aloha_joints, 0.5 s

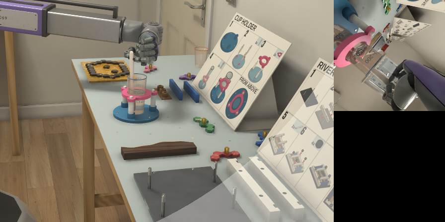R joints 7 87 228 -89 -90 4, 695 -305 189, -69 -72 -2, 72 -69 0, 0, tips 18 37 104, 19 58 104, 7 33 70, -8 29 64, -17 31 56. Torso joints 600. Base. Camera 818 -1889 659, 0 93 -37, 100 2 4
[0.120, 1.512, 0.228, -1.555, -1.566, 0.071, 0.00, 0.018, 0.037, 0.104, 0.019, 0.058, 0.104, 0.007, 0.033, 0.070, -0.008, 0.029, 0.064, -0.017, 0.031, 0.056, 0.600, 0.000, 0.000, 0.000]

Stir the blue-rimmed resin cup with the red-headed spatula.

[0.071, 1.514, 0.255, -1.553, -1.615, 0.069, 0.00, 0.018, 0.039, 0.101, 0.020, 0.052, 0.100, 0.007, 0.033, 0.070, -0.008, 0.029, 0.062, -0.017, 0.031, 0.057, 0.600, 0.000, 0.000, 0.000]
